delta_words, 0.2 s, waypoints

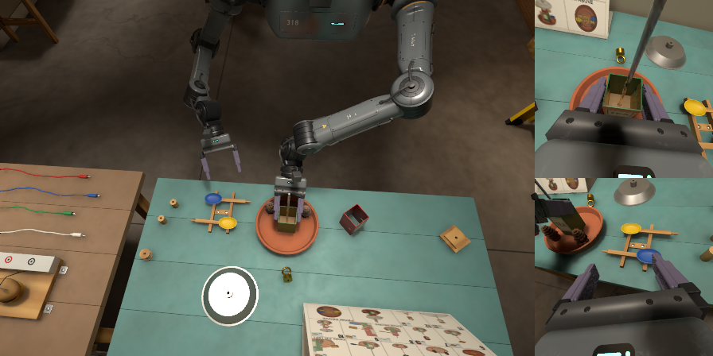R -172 906 516, 21 57 -79, -97 0 -26, 94. L 37 903 355, -10 54 -83, -99 1 12, 60. Base. Camera 995, -2 88 48, 100 3 0

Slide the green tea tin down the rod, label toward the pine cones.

R right 0 tipaway 0 L down 3 tipaway 0 close 5
